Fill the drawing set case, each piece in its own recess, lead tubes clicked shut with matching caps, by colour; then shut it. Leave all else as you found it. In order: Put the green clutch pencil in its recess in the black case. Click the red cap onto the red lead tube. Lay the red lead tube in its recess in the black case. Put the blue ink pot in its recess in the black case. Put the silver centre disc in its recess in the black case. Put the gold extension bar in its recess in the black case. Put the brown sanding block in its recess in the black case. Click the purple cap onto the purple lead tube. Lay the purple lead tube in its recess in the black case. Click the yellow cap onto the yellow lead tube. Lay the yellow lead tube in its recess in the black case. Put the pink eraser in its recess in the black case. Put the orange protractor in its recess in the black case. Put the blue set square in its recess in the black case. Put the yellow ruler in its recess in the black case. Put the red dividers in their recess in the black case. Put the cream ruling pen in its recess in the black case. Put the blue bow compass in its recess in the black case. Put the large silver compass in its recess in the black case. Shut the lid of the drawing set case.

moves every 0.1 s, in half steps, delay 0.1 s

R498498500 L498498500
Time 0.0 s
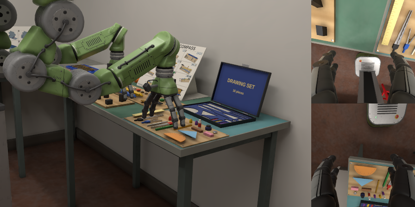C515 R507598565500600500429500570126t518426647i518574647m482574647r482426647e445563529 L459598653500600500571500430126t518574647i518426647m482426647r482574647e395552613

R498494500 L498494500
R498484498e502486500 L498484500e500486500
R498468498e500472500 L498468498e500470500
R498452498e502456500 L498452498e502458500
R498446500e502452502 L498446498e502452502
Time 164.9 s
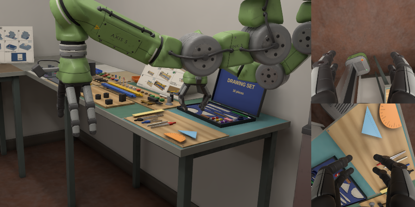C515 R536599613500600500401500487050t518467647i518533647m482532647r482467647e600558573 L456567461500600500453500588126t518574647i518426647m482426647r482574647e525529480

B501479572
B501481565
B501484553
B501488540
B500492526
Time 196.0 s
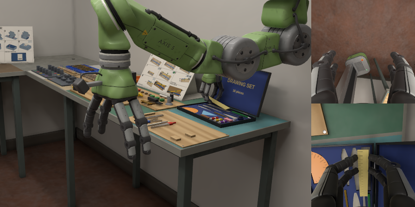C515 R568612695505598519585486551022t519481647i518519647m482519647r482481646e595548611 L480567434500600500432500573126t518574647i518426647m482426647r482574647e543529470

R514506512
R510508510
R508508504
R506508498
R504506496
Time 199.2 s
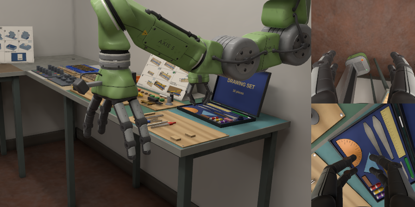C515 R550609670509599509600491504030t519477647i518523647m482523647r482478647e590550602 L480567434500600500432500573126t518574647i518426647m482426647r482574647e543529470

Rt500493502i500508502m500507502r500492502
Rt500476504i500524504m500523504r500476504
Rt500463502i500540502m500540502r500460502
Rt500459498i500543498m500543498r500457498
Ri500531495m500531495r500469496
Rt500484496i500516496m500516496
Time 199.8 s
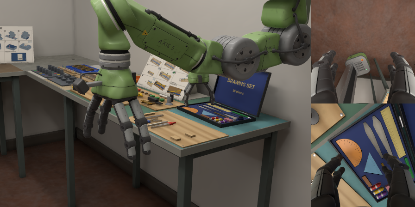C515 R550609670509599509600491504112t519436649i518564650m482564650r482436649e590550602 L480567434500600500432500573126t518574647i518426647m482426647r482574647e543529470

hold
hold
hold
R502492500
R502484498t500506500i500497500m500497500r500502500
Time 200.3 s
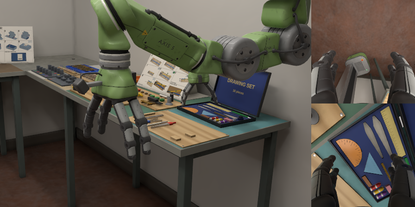C515 R550609670509599509600491504126t519426646i518574647m482574647r482426647e590550602 L480567434500600500432500573126t518574647i518426647m482426647r482574647e543529470

R498474492t500511500i500492500m500492500r500508500
R492472484500504500500t500513500i500489500m500488500r500511500
R480478470500512502500t500510500i500489500m500489500r500511500
R472490456498522502500t500507500i500489499m500489499r500510499
R464500444496530502500t500505500i500489499m500489499r500510499
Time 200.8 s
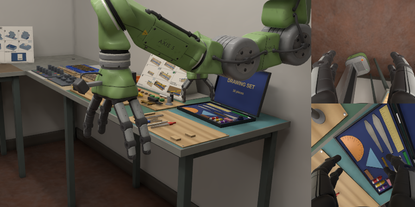C515 R548604665509599509600492498105t519440647i518561647m482561647r482439647e590549600 L480567434500600500432500573126t518574647i518426647m482426647r482574647e543529470

R460508440496534504500t500504500i500489500m500489500r500511500
R460514436496536504500t500505500i500488500m500487499r500512500
R460516436496536504500t500506500i500487496m500487495r500512497
R459516434496538504500t500508500i500488492m500487491r500512493
R457514434498538506500t500508500i500488486m500487486r500512487
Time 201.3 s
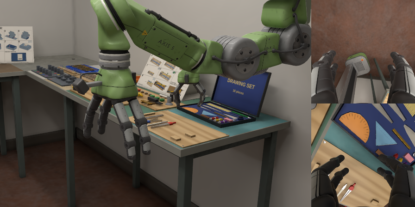C515 R537606650508600504595494468078t519449647i518543645m482542644r482456645e588551595 L480568434500600500432500573126t518574647i518426647m482426647r482574647e543529470

R457514434498538506500t500509497i500489488m500489489r500512487
R458514436498536506500t500509493i500491491m500497493r500510490
R460514438498536506500t500509489i500497496m500498497r500503495
R462514442498534506500t500511487i500498499m500498499r500502499
R466512446498532506500t500510492m500498499r500501499
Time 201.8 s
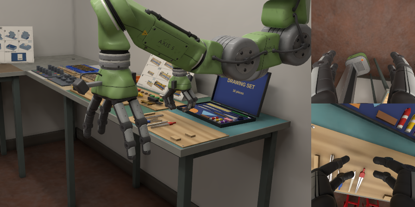C515 R526610633504600501580497439050t519463638i518529630m482531631r482471630e587554590 L480568434500600500432500573126t518574647i518426647m482426647r482574647e543529470

R468510450498528504500t500504502i500494499m500495499r500506499
R474512456500526504500t500495505i500499500m500499500r500501500
R476512460500524504500t500498499
R480510466500518504500t500503494
R482510472498514502500
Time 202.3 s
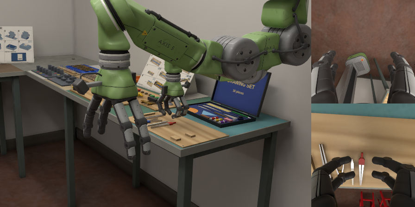C515 R517613621501600500563499422044t519467635i518527630m482528630r482473630e586556587 L480568434500600500432500573126t518574647i518426647m482426647r482574647e543529470

R488512480500508502500t500500499i500499500m500498500r500501500
R492514486500504502500t500502498i500496498m500495498r500505498
R498512492t500502499i500501500m500501500r500499500
R500508498i500501500m500502500r500499500
R502504500m500503501r500497501
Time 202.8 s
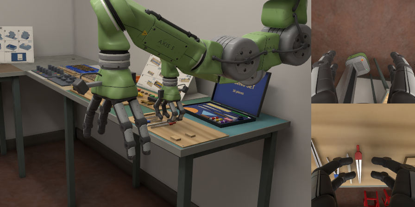C515 R515617617500600500559500419038t519472630i518526630m482526630r482474630e585557586 L480568434500600500432500573126t518574647i518426647m482426647r482574647e543529470

hold
hold
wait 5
R502504500
R502510500500502500500
R502516500
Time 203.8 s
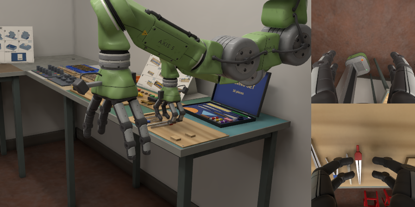C515 R514618617500600500559500419039t519473630i518527630m482528630r482472630e585557586 L480568434500600500432500573126t518574647i518426647m482426647r482574647e543529470

R502518500
R502516500
R502510500
R504506498
R508506492
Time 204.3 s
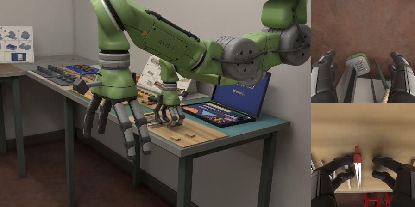C515 R514621617500600500558500419039t519473630i518527630m482528630r482472630e585558586 L480568434500600500432500573126t518574647i518426647m482426647r482574647e543529470

R510506490
R510508490
hold
hold
Rt499499501
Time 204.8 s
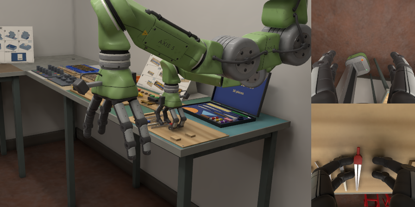C515 R516623615500600501558501419039t519472630i518527630m482528630r482472630e587559584 L480568434500600500432500573126t518574647i518426647m482426647r482574647e543529470

Rt500506500i500496500m500495500r500505500
hold
Rt500505500i500496500
Ri500496500m500495500r500505500
Rt500502500i500496500m500496500r500505500
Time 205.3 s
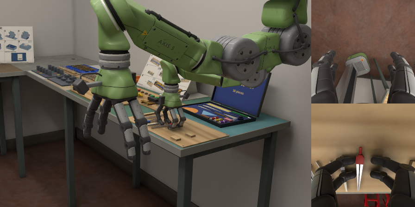C515 R515622615500600501558501419031t519477630i518524630m482523630r482476630e587559584 L480568434500600500432500573126t518574647i518426647m482426647r482574647e543529470

Rt500502500i500496500m500496500
Rt500503500i500496500m500496500r500505500
Rt500504500i500496500m500496500r500505500
Ri500496500m500496500
R504502500t500504500i500496500m500496500r500505500
